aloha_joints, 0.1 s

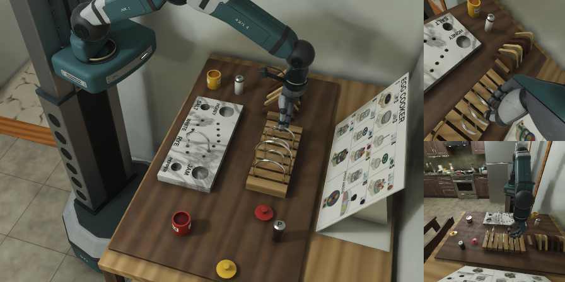R joints -16 53 64 62 -92, 660 133 123, 19 -57 -80, -24 76 -60, 14, tips 15 32 124, 21 61 126, 4 61 126. Torso joints 715. Base. Camera 1046 -739 1066, -40 55 -73, 81 59 0
[-0.273, 0.934, 1.120, 1.085, -1.611, 0.15, 0.015, 0.032, 0.124, 0.021, 0.061, 0.126, 0.004, 0.061, 0.126, 0.715, 0.000, 0.000, 0.000]

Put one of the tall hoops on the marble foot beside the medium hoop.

[-0.271, 0.936, 1.122, 1.080, -1.613, 0.08, 0.015, 0.034, 0.124, 0.021, 0.056, 0.126, 0.004, 0.056, 0.126, 0.715, 0.000, 0.000, 0.000]
